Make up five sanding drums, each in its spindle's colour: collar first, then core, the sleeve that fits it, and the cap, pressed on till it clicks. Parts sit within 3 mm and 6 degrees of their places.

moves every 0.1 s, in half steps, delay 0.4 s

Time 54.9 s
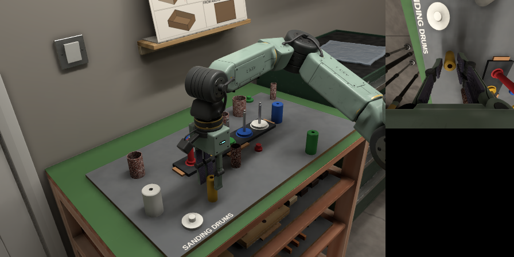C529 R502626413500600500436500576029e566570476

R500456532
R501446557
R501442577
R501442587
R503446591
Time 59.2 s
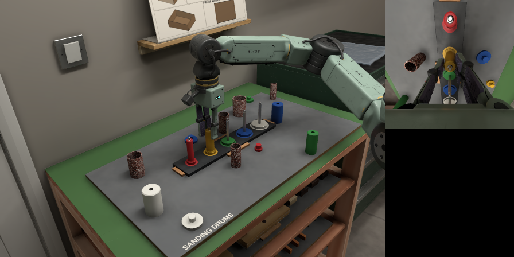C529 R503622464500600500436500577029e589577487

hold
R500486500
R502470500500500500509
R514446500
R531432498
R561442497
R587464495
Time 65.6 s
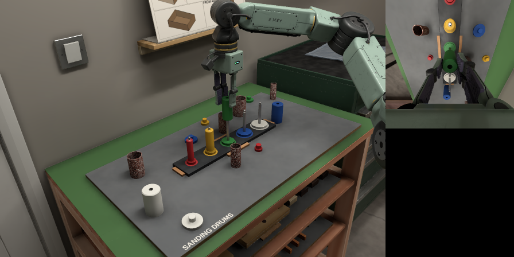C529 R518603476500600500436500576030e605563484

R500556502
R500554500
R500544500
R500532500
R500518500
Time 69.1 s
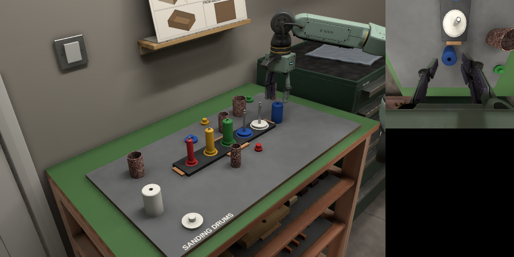C529 R564618511500600500436500576052e647577481

R500526498
R500536500
R500536500500500500480
R500526500
R500514500
R500506500
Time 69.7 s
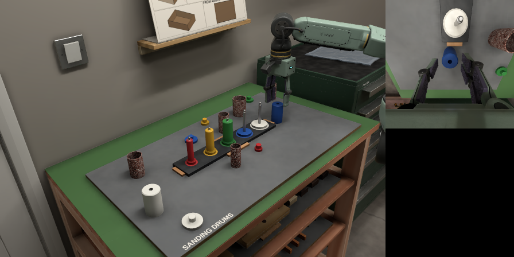C529 R564622511500600500436500576052e647578481

hold
hold
hold
hold
R500488500
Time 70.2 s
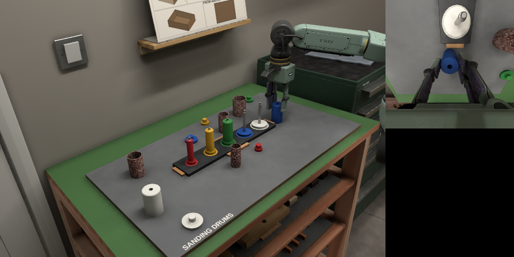C529 R564626511500600500436500576037e648581481

R500470500
R500442500
R498420498
R489406491
R474406483
R452424468
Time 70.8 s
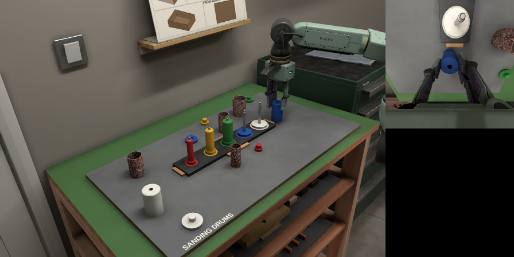C529 R564624511500600500436500576037e648580481

R431442453
R420462444
R417474441
R419486442
R424494446
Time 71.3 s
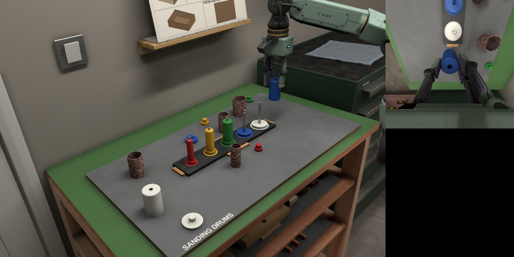C529 R559601507500600500436500576037e640568480

R441510458
R459524473
R481528488
R495520495
R500510500
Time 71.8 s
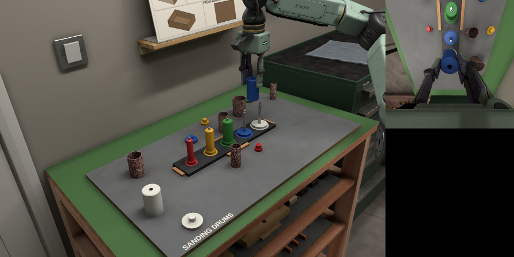C529 R538595492500600500436500576037e623561482

R502504500
hold
hold
R500504500
R500508502
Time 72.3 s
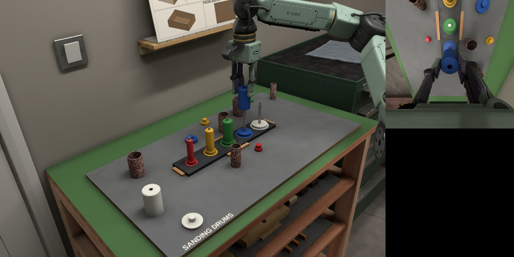C529 R532600489500600500436500576037e619562483

R500512502
R500512500
R500514500
R500516500
R500526500
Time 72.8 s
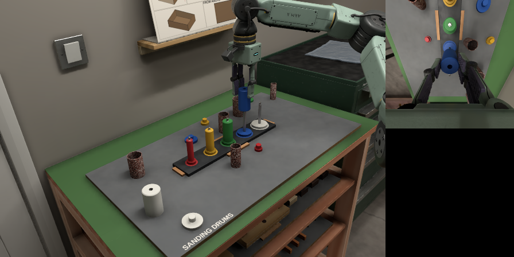C529 R532601489500600500436500576037e620563483

R500538500
R500550500
R500556500
R500552500
R500542500
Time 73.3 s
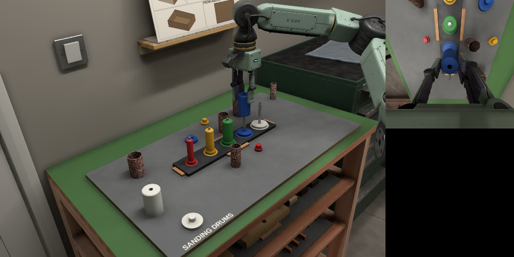C529 R532607489500600500436500576037e620565484

R500530500
R500520500
hold
R500502500
hold
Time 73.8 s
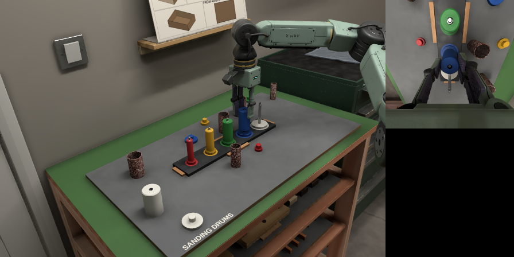C529 R532620489500600500436500576037e622571486

hold
R500500500500500500513
hold
hold
hold
hold
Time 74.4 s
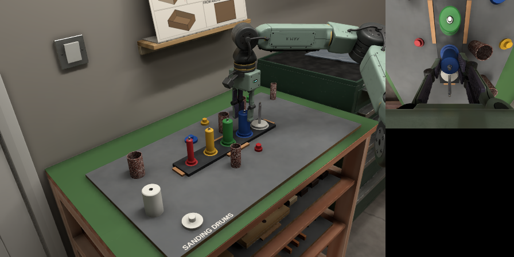C529 R532621489500600500436500576037e622572487

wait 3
R500484500
R498468498500500500509
R486448482
R469436460
R450446435e445458487
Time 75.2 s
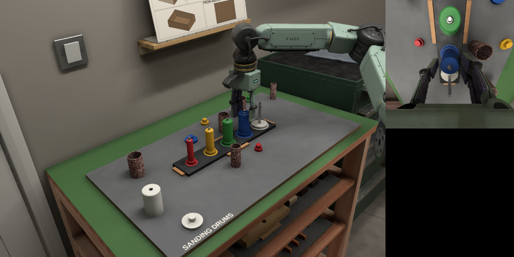C529 R532621489500600500436500576050e622572487

R437472422e430482495
R430492413e417506504
R428502413
R430506411
R432506411
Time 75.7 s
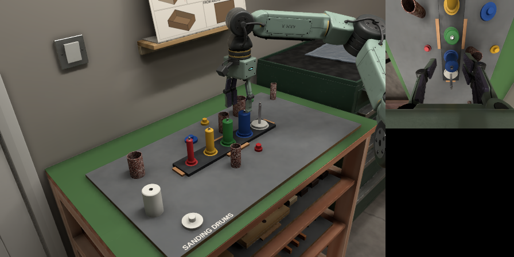C529 R525608479500600500436500577059e611564484

R429506409e403516486
R428506413e401524484
R428506413
R428506411
R430506411
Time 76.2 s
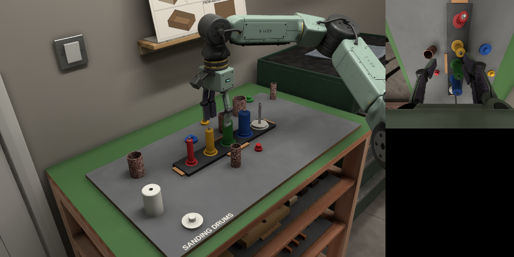C529 R506609455500600501436500577059e588564482

R432506413
R430506413
R428506411
R432510415
R437514422
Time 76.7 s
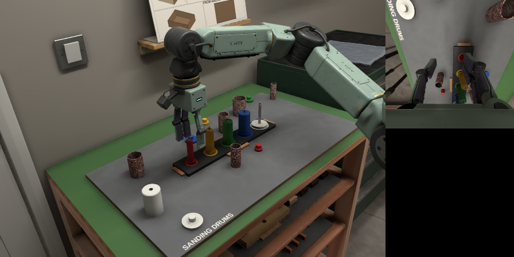C529 R487610432501600500436500576059e564565472

R446520433
R460526451
R477526473
R491522491
hold
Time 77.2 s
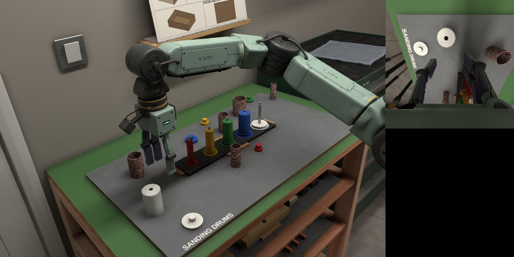C529 R471613412501600500436500576059e547566458

hold
hold
R500514500
R500528500
R500536502
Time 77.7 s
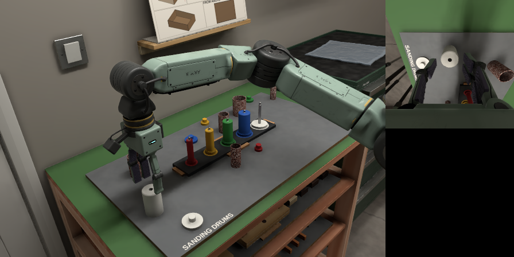C529 R465618405500600500436500576059e541569452

R502536502500500500480
R502526500
R500514498
hold
hold
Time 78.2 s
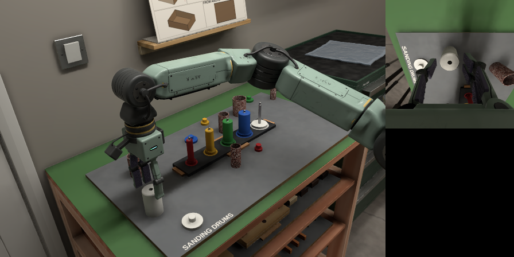C529 R465623405500600500436500577059e541571453

hold
hold
hold
R500486500
R501468504
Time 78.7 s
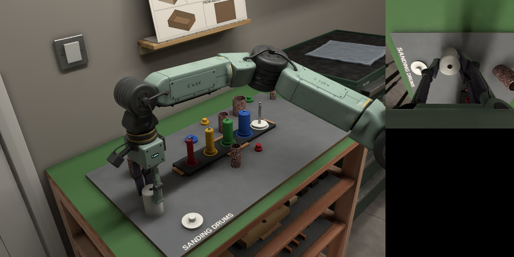C529 R465627405500600500436500576044e541573454

R514442518
R530426536
R549430556
R562446572
R568462583
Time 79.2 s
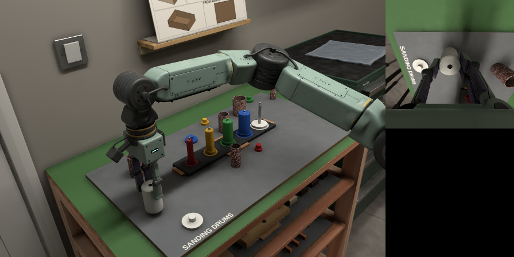C529 R466622405500600500435500576043e541572454

R572472585
R574476588
R574476590
R574478590
R574478588
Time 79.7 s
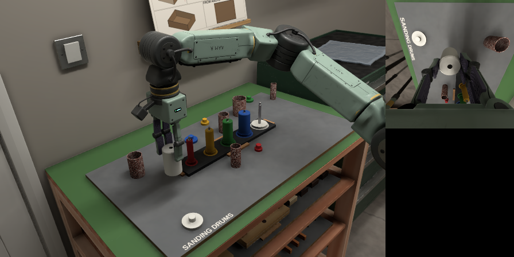C529 R480607422499600500436499576043e556564465

R574478588
R572478585
R574478588
R574478588
R574478588
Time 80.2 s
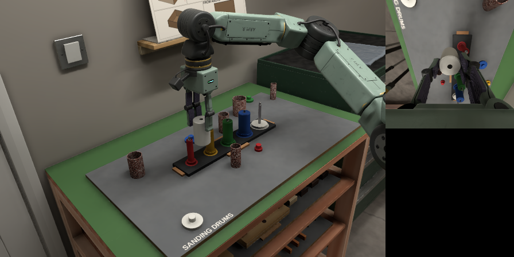C529 R500601445499600500436499576043e579562478

R572478587
R572476587
R572478587
R574480588
R572484585e563498494
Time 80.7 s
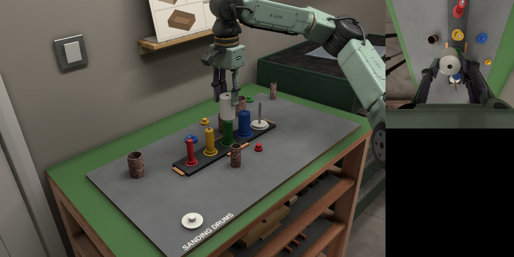C529 R521595470499600500435500576043e605565485

R570496583e566488486
R563514574e558500491
R547534556
R528550534
R510544513
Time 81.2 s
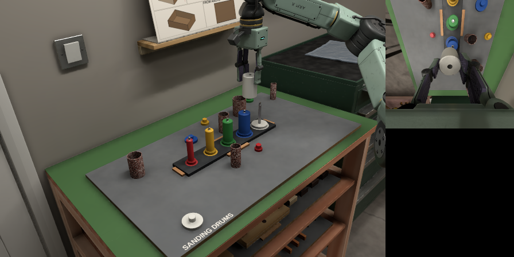C529 R538590491499600500435500576043e619566485

R502528502
R500514498
hold
hold
hold
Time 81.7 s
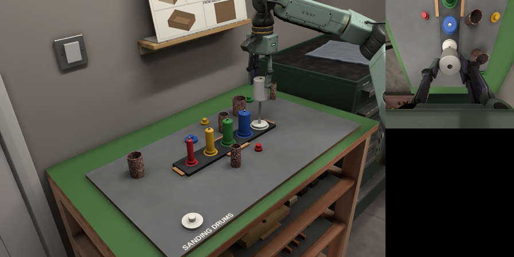C529 R547600501500600500435500576043e630571485

R498502500
R500506500
R500512500
R500514500
R500514500e504500499
R500516500e505490495
R500526500e511486491
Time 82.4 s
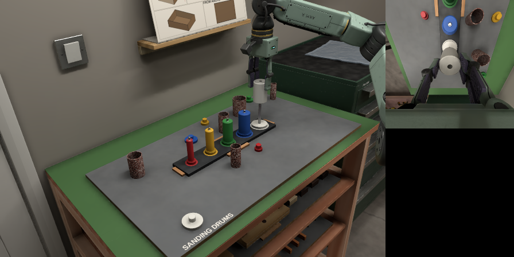C529 R547601501500600500436500576043e630572485

R500538500e513498496
R500550500
R500554500
R500552500
R500546500
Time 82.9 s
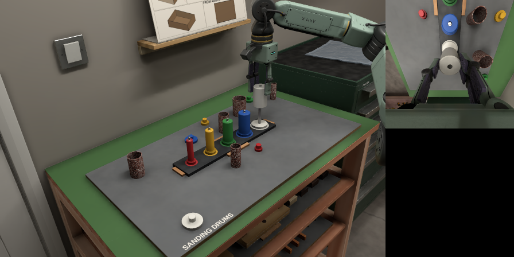C529 R547606501500600500436500576043e632571484

R500532500
R500518500
hold
R500502500
hold
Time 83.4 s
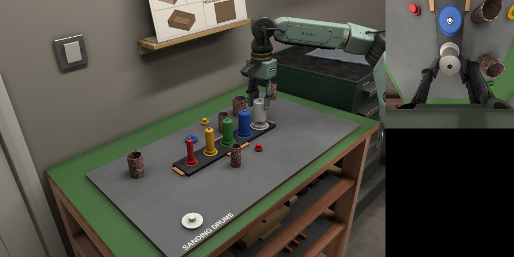C529 R547619501500600500436500576043e634576486

hold
R500500500500500500512
hold
hold
hold
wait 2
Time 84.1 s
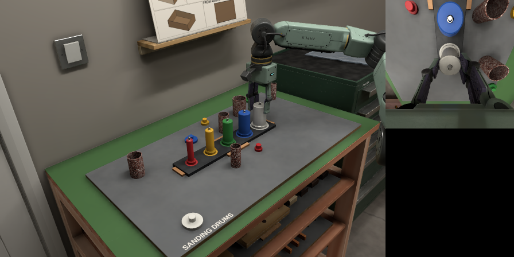C529 R547622501500600500436500576046e635577486

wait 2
R500486500
R502470502500500500482
R504446513
R511434528
R523444555
R534466581
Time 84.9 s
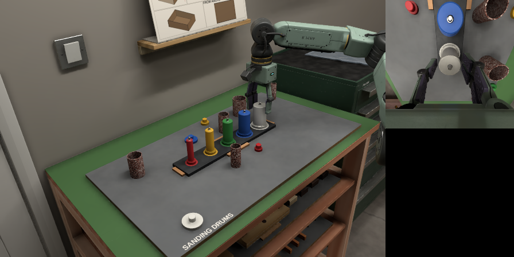C529 R547620501500600500436500576056e634576485

R539492595
R540504600
R540512600
R540516600
R540516600
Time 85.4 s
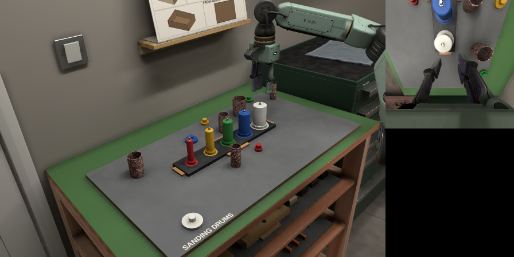C529 R552607512500600500435500576038e634572484

R540518600
R537520591
R536524587
R528528570
R520532551
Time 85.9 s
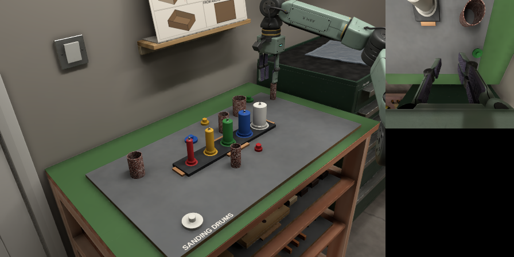C529 R562610538500600499436500577038e631576486

R512528530
R504520513
R500510504
R500504500
hold
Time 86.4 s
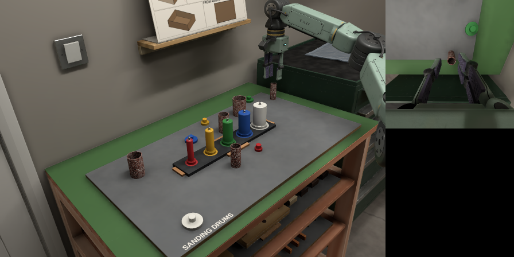C529 R571616558500600499436500576038e623579489

hold
R500514500
R500528498
R500536498
R500534500500500500483
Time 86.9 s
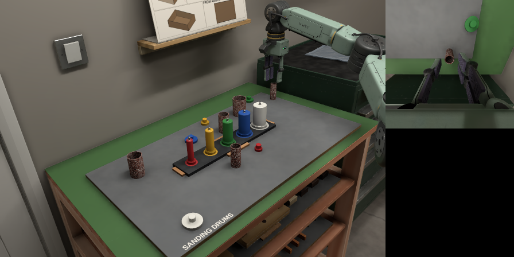C529 R571619560500600500436500576038e623580489

R502526500
R502516500
R500506500
hold
hold
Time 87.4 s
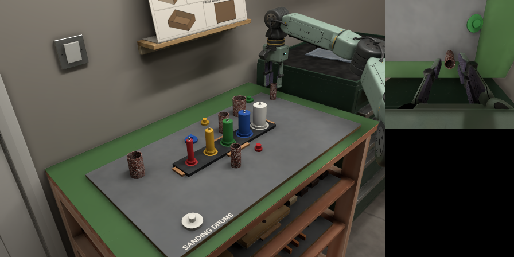C529 R571625559500600500435500576036e626584490

R500488500
R498470498
R488444484
R474430467
R456436444
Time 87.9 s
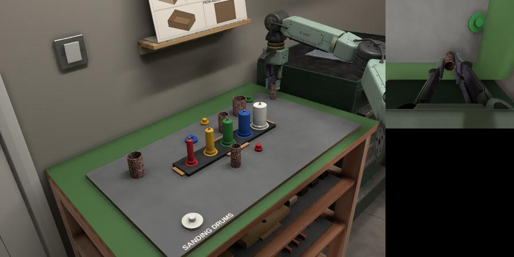C529 R571627559500600500436500576022e626585490

R445452427
R438468416
R434478413
R434484415
R432484411
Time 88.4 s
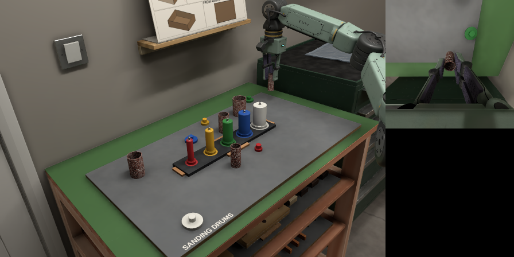C529 R566614553500600500436500576022e625578488

R432484411
R434484413
R430484411
R434486413
R432486411
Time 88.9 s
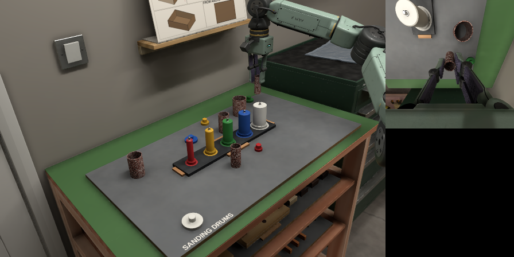C529 R549608530500600501435499576022e624573487

R432484413
R434484415
R432484413
R434484413
R434486413
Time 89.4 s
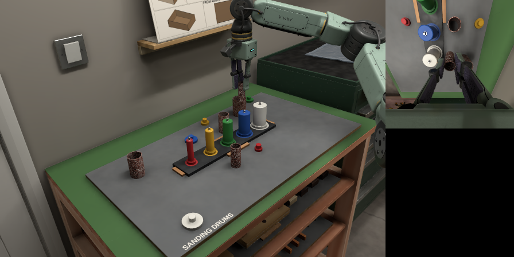C529 R531604507500600501435500576022e615569487

R434486413
R434484413
R434484413
R432486411
R434492415
